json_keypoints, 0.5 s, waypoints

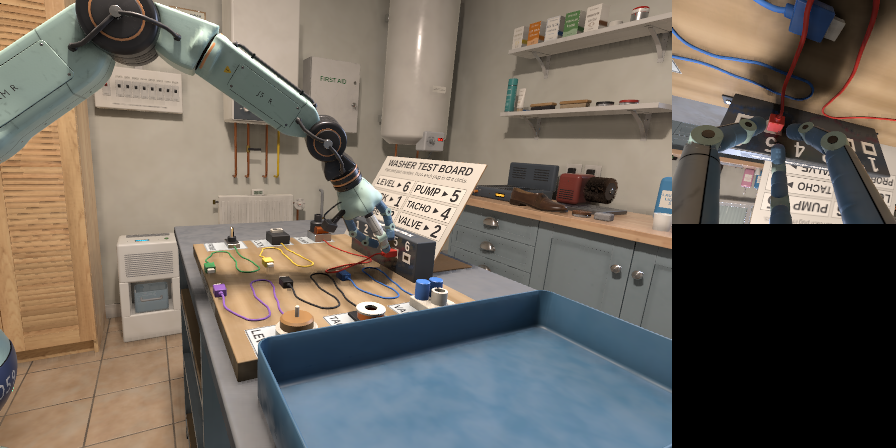R 697 -49 920, 57 5 -82, 16 97 17, 29, tips 0 -31 145, 10 6 146, -24 5 151. Base. Camera 278 -703 1116, 42 88 -21, 90 -42 5
{"arm": {"points": [628.6, -55.5, 1018.4, 692.6, -73.2, 915.5, 700.5, -25.2, 924.0], "thumb": [0.0, -31.3, 145.4], "index": [10.2, 5.9, 146.2], "middle": [-24.4, 5.4, 150.7]}, "base": [0.0, 0.0, 0.000]}

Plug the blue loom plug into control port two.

{"arm": {"points": [622.2, -90.1, 1047.4, 655.7, -78.7, 930.8, 680.0, -48.1, 948.7], "thumb": [0.0, -33.3, 146.4], "index": [10.2, 6.0, 146.1], "middle": [-11.5, 6.0, 146.6]}}
